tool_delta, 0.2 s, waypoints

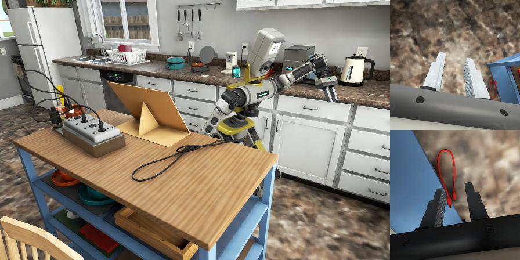R 89 1157 1263, -1 100 0, 71 1 71, 31. L 723 434 1307, 23 83 -51, -91 0 -41, 29. Base. Camera 1471, -1 41 91, 100 3 0

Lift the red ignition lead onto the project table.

R500500501500500480500 L500500500500499500500 B500500500
